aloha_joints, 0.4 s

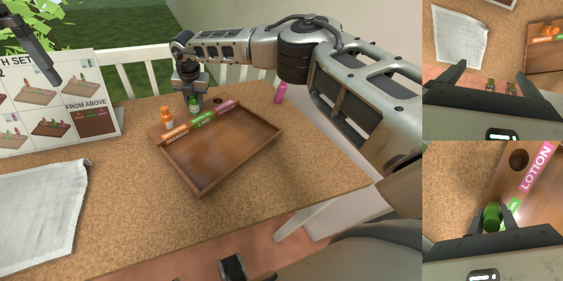R joints 94 13 -108 52 -88 75 -110, 620 -135 76, 18 -10 -98, -50 -87 0, 36. L joints 127 39 -106 89 118 -99 48, 449 196 302, 0 0 -100, 0 -100 0, 110. Torso joints 363. Base. Head -19 48. Camera 115 -26 435, 64 -22 -74, -33 -95 0
[2.214, 0.686, -1.849, 1.562, 2.059, -1.720, 0.843, 1.00, 1.637, 0.222, -1.882, 0.901, -1.530, 1.302, -1.926, 0.33, 0.363, 0.000, 0.000, 0.000, -0.331, 0.831]

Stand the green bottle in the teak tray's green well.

[2.214, 0.685, -1.850, 1.561, 2.059, -1.720, 0.843, 1.00, 1.617, 0.219, -1.887, 0.894, -1.538, 1.283, -1.924, 0.31, 0.363, 0.000, 0.000, 0.000, -0.328, 0.828]
